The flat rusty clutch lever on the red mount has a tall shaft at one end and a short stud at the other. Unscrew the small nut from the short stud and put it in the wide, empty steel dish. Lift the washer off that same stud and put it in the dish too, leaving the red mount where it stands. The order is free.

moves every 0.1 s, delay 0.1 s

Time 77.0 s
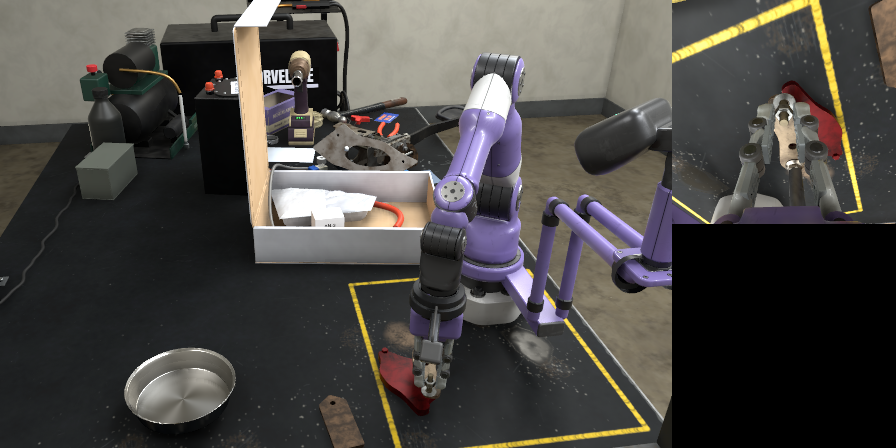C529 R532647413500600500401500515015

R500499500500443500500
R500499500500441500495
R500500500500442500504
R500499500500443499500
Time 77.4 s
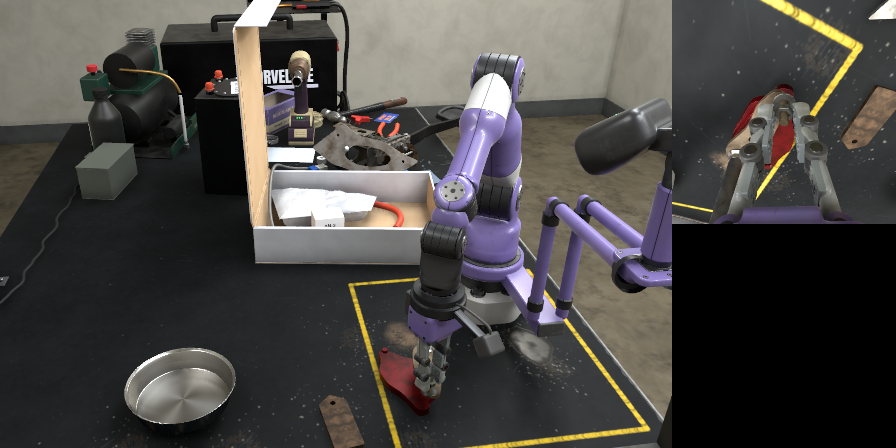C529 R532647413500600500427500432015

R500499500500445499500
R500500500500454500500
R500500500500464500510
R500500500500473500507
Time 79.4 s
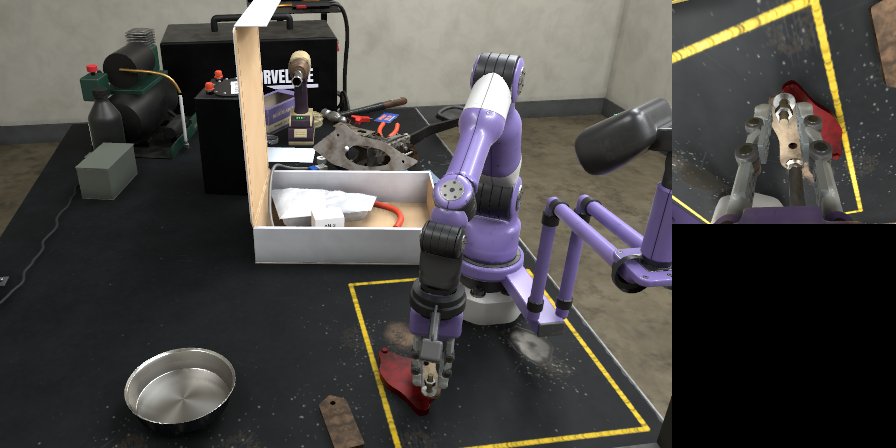C529 R532647413500600500400500509015

R500500500500443500500
R500500500500442500500
R500500500500441500500
R500500500500442500497
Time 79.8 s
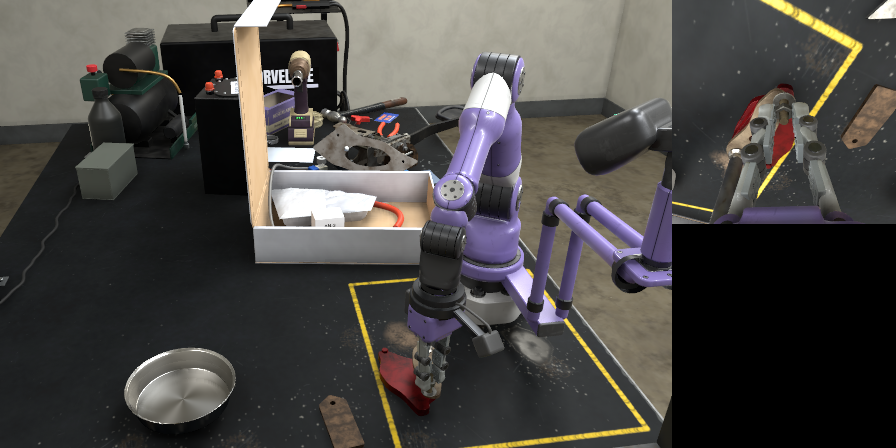C529 R532647413500600500427500432014

R500500500500445500497
R500500500500454500497
R500500500500464500508
R500500500501473500500
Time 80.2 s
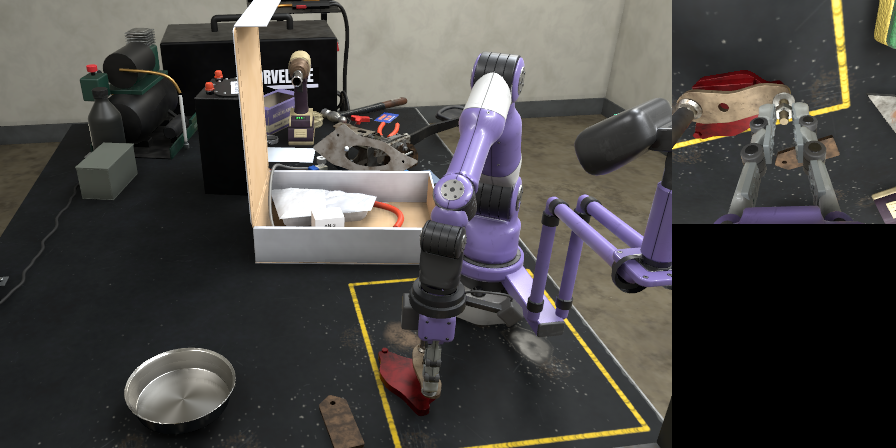C529 R532647413500600500491500400014

R500500500501484500500
R500500500500511500500
R500500500500538500500
R500500500500552500500
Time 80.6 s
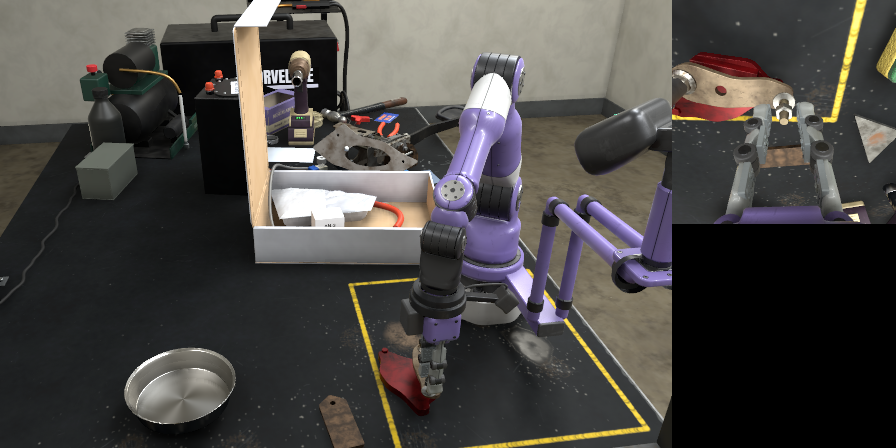C529 R532647413500600500515500401022

R500500500500557500500
R500500500500558500500
R500500500500558500500
R500500500500557500500
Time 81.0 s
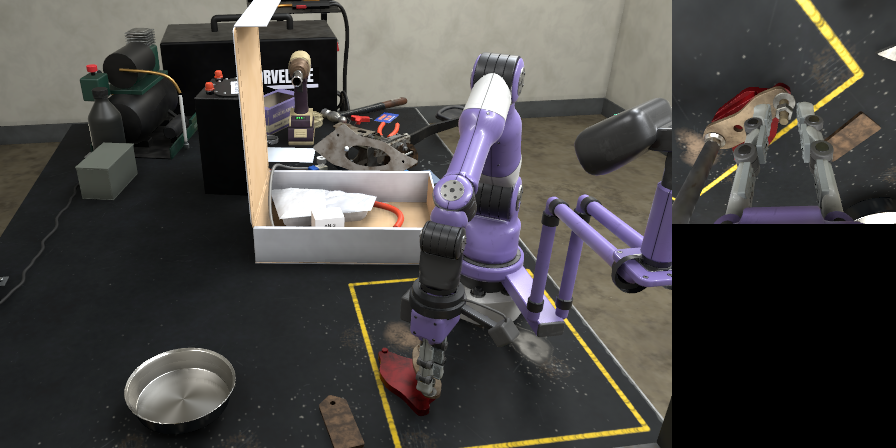C529 R532647413500600500437500423022

R500500500500555500500
R500500500500546500500
R500500500500536501489
R500500500500527501500
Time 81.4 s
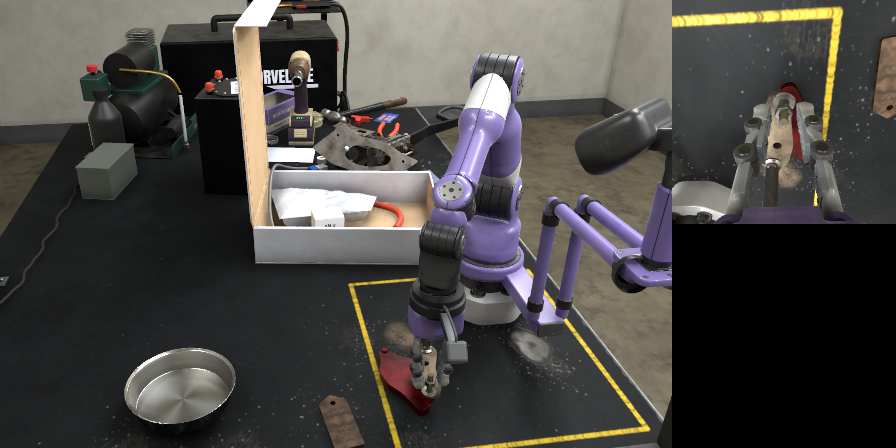C529 R532647413500600500401500485022

R500500500500516500500
R500500500500489500500
R500500500500462500500
R500500500500448500500
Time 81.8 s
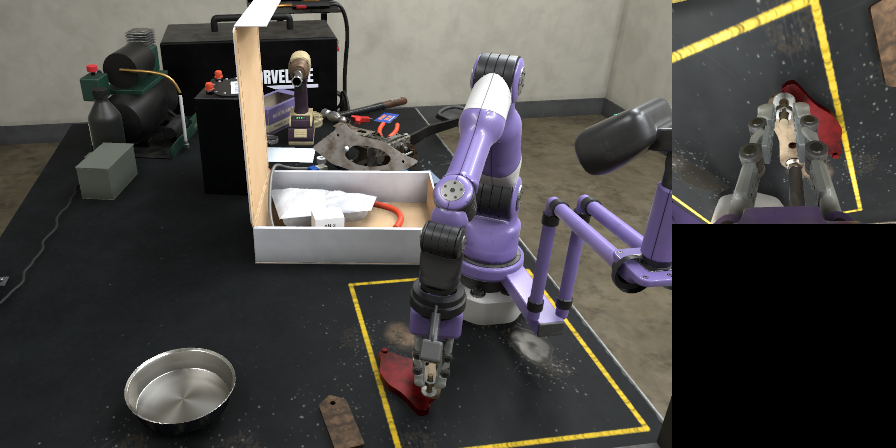C529 R532647413500600500400500509014

R500500500500443499500
R500500500500442499497
R500500500500442500497
R500500500500442500497
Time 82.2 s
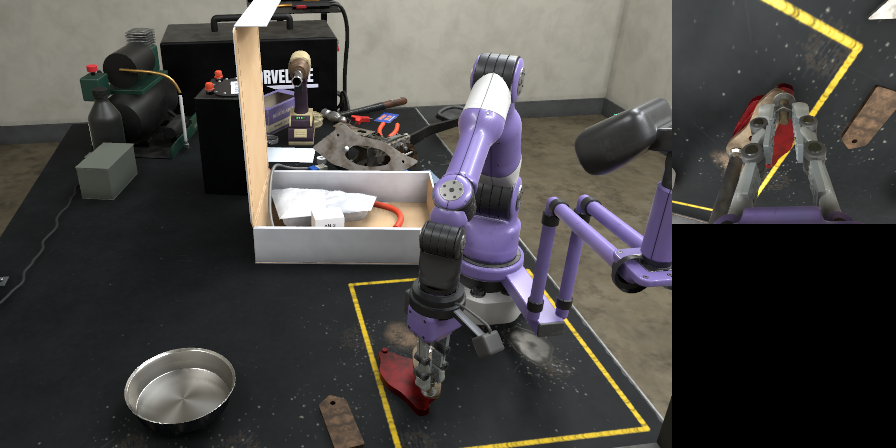C529 R532647413500600500427500432014

R500500500500445500497
R500500500500454500497
R500500500500465500508
R500500500500473500500
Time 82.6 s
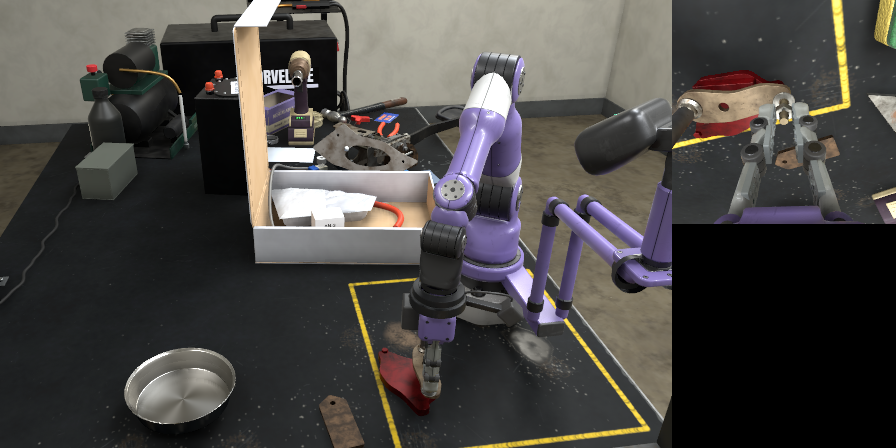C529 R532647413500600500499500400014

R500500500500480500500
R500500500500490500500
R500500500500497500500
hold
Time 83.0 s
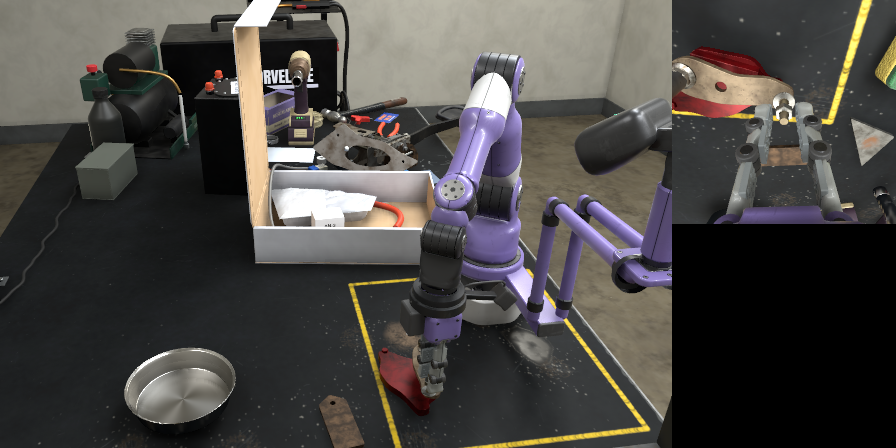C529 R532647413500600500529500404022

hold
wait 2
R500500500500521500500
R500500500500543500500
R500500500500553500500
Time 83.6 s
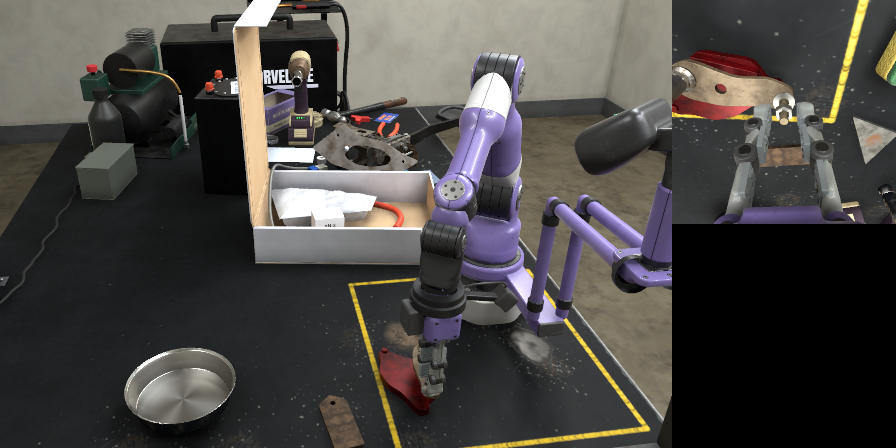C529 R532647413500600500516500401022

R500500500500557500500
R500500500500558500500
R500500500500559500500
R500500500500558500500
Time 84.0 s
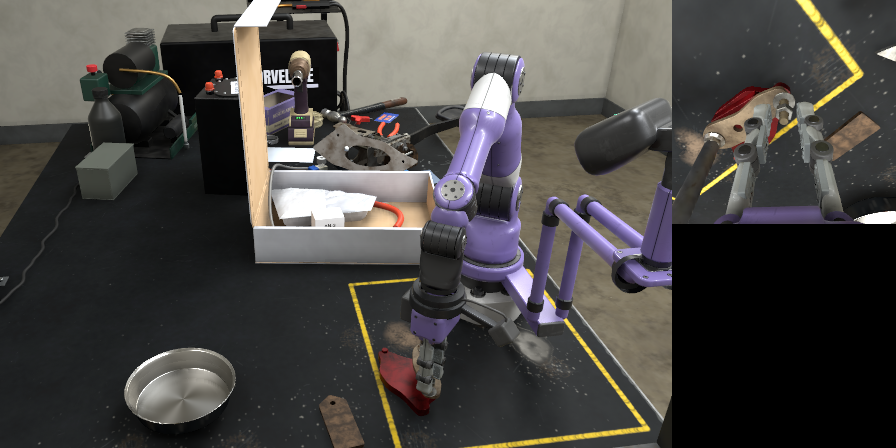C529 R532647413500600500437500422022

R500500500500555500500
R500500500500546500500
R500500500500536500489
R500500500500526500500
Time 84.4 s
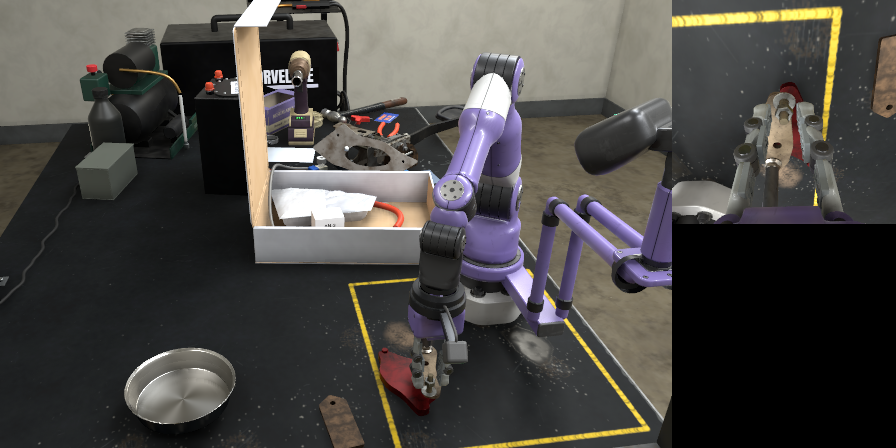C529 R532647413500600500400500492022

R500500500500516500500
R500500500500489500500
R500500500500462500500
R500500500500448500500
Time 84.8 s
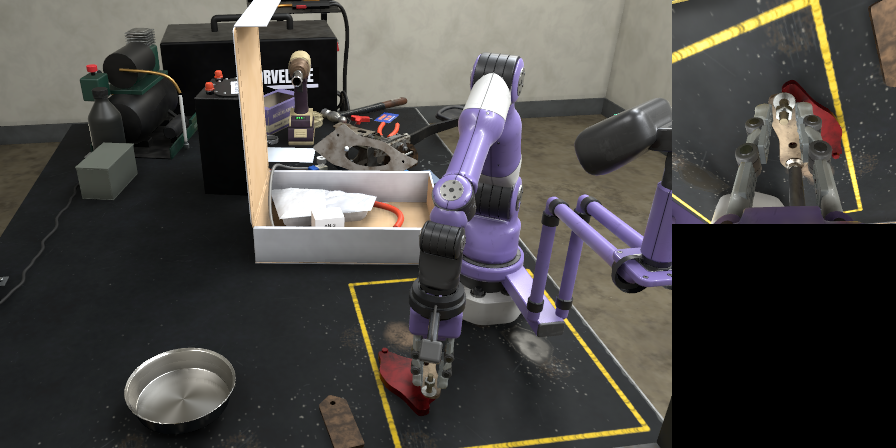C529 R532647413500600500400500508014

R500500500500443500500
R500500500500442500497
R500500500500442500497
R500500500500443500497
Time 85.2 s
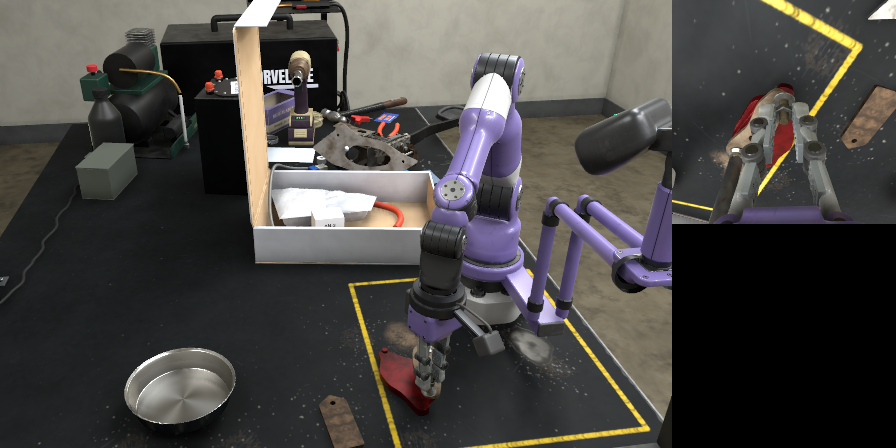C529 R532647413500600500427500432014

R500500500500445499497
R500500500500454499497
R500500500500464500510
R500500500500473500508
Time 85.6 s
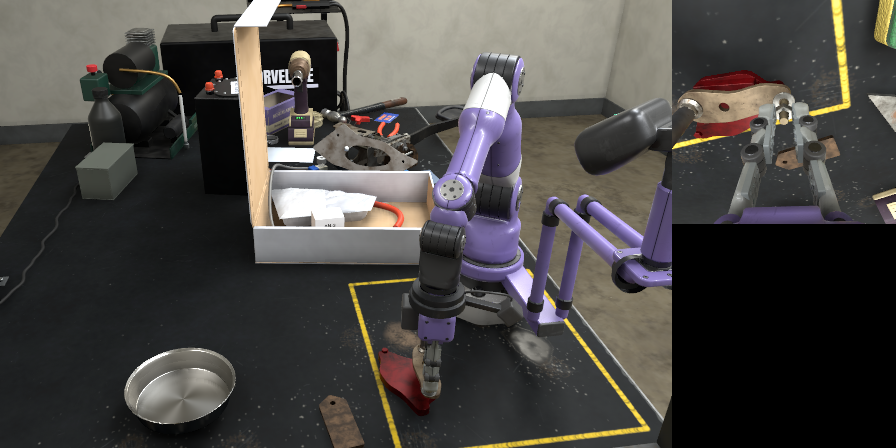C529 R532647413500600500498500400014

R500500500500484500500
R500500500500511500500
R500500500500538500500
R500500500500552500500
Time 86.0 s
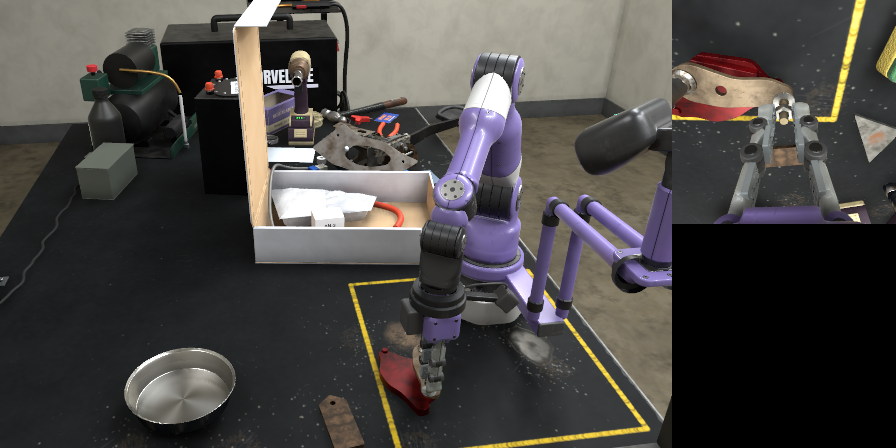C529 R532647413500600500515500401020

R500500500500556500500
R500500500500558500500
R500500500500559500500
R500500500500558500500
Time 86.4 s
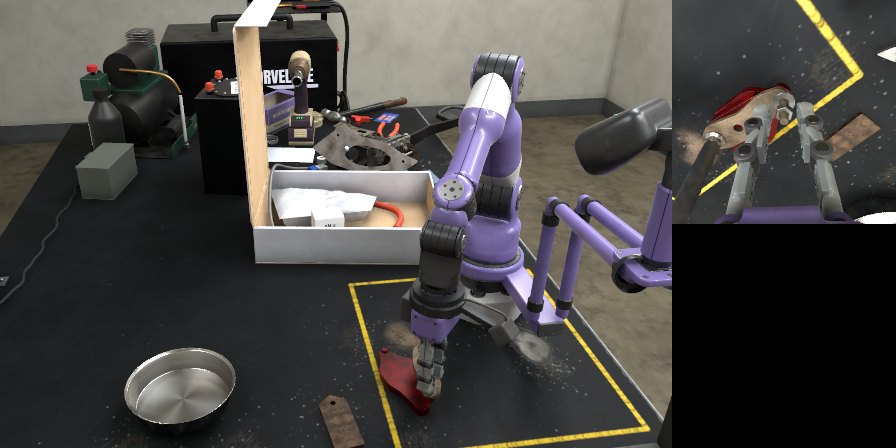C529 R532647413500600500437500422022

R500500500500554500500
R500500500500545500500
R500500500500536500489
R500500500500527500500
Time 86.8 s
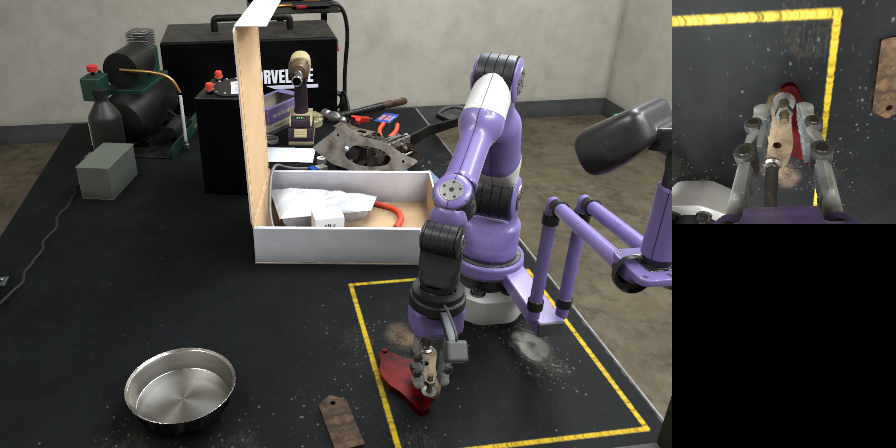C529 R532647413500600500400500492022

R500500500500516500500
R500500500500489500500
R500500500500463500500
R500500500500449500500
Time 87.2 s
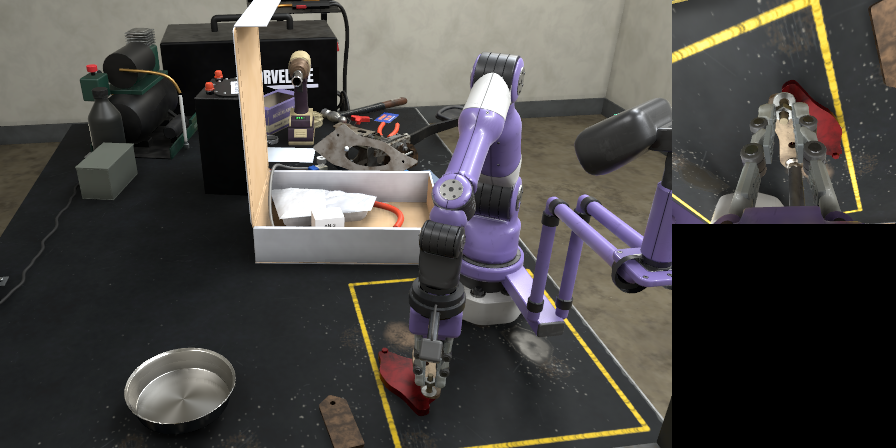C529 R532647413500600500400500508014

R500500500500443500497
R500500500500441500497
R500500500500441500497
R500500500500442500497
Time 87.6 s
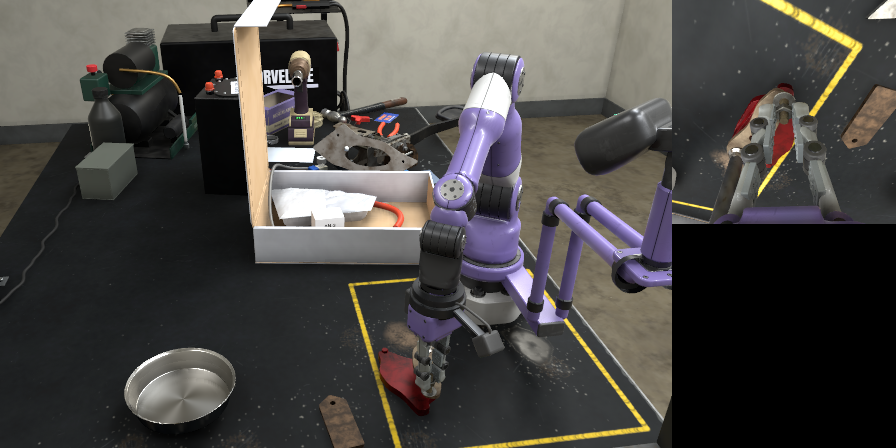C529 R532647413500600500420500441014

R500500500500445500497
R500500500500454500497
R500500500500465500508
R500500500500474500500
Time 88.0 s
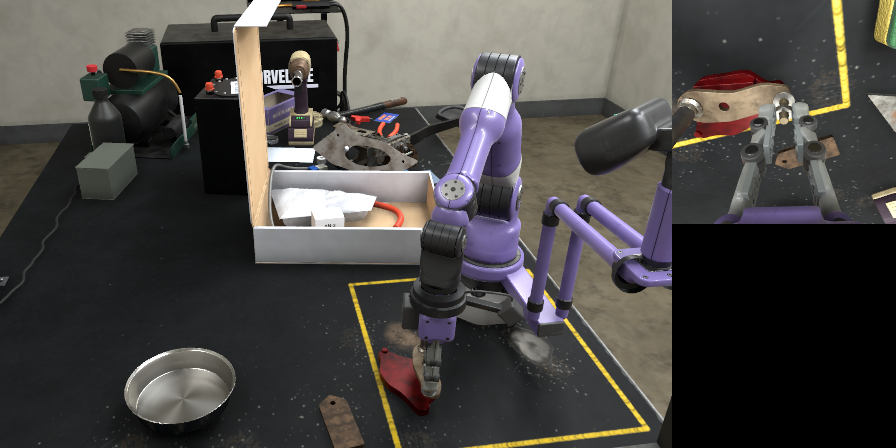C529 R532647413500600500491500400014

R500500500500484500500
R500500500500510500500
R500500500500537500500
R500500500500552500500
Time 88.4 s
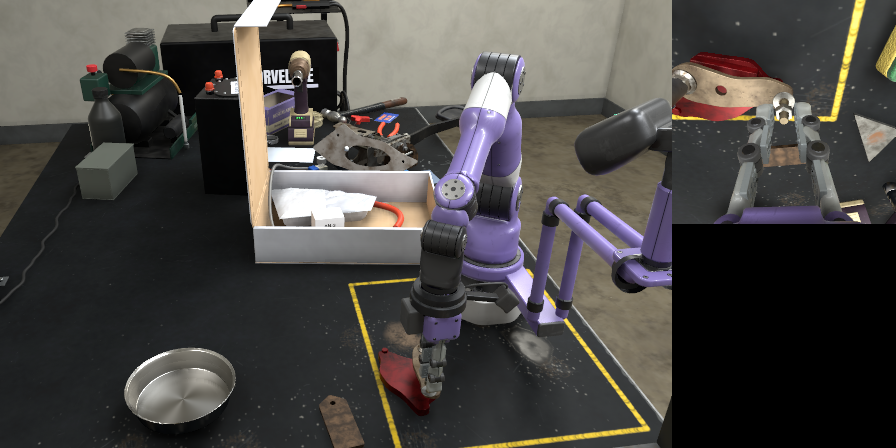C529 R532647413500600500521500402017

R500500500500557500500
R500500500500558500500
R500500500500558500500
R500500500500558500500
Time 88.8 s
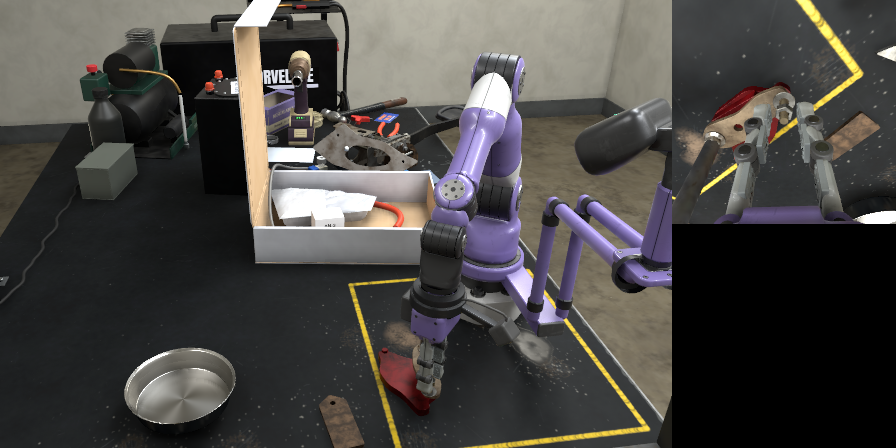C529 R532647413500600500437500422022

R500500500500555500500
R500500500500546500500
R500500500500536500489
R500500500500527500500
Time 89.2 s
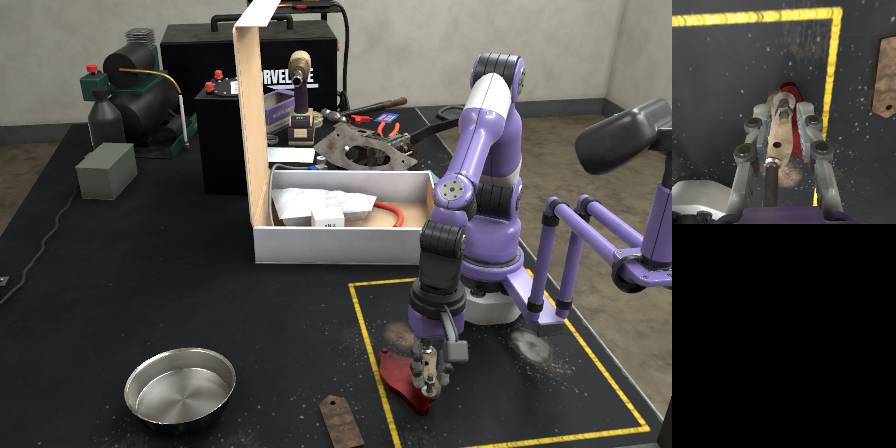C529 R532647413500600500401500485022

R500500500500516500500
R500500500500489500500
R500500500500462500500
R500500500500448500500
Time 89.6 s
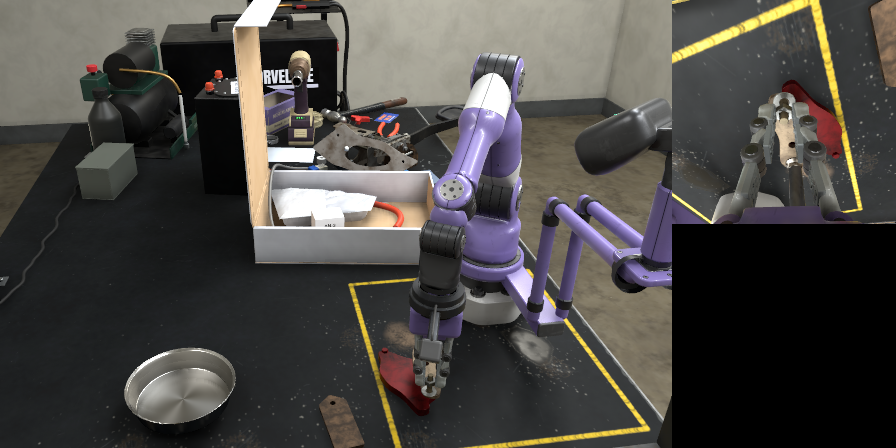C529 R532647413500600500400500509014

R500500500500444500497
R500500500500442500497
R500500500500441500497
R500500500500442500497
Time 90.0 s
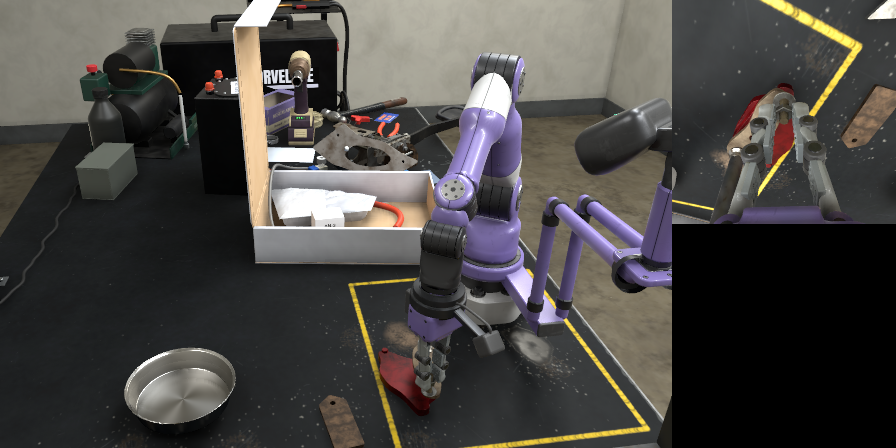C529 R532647413500600500420500441014

R500500500500445499497
R500500500500455499497
R500500500500464500510
R500500500500473500508
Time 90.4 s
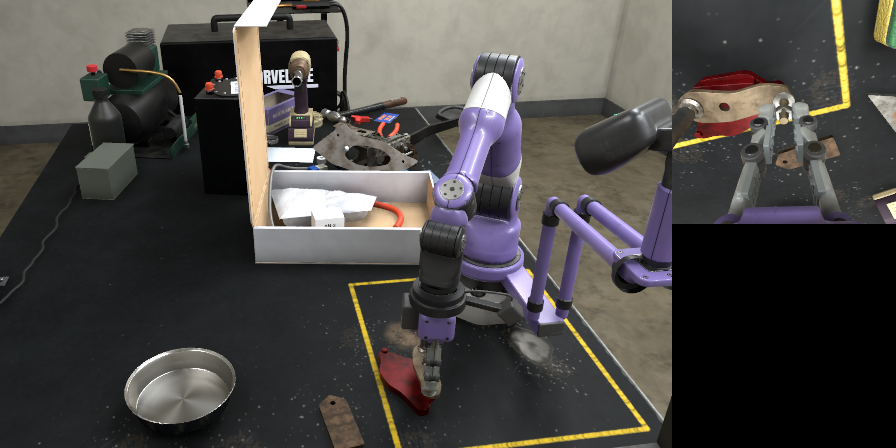C529 R532647413500600500498500400014

R500500500500481500500
R500500500500489500500
hold
hold
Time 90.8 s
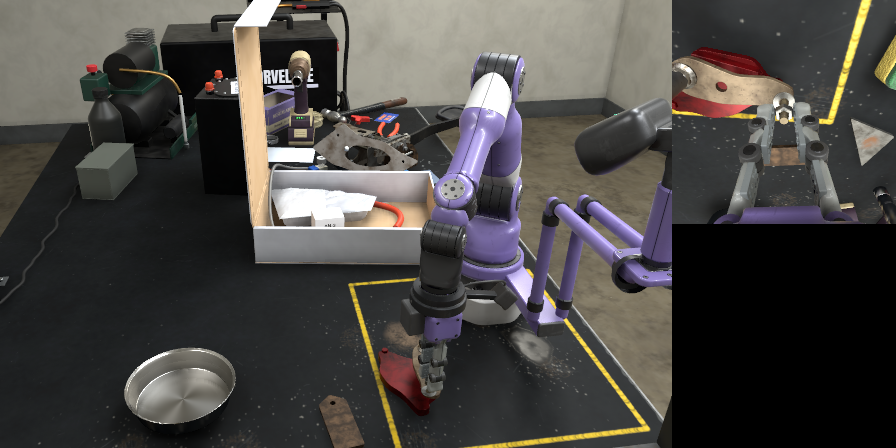C529 R532647413500600500529500404022

hold
hold
R500500500500522500500
R500500500500543500500
R500500500500553500500
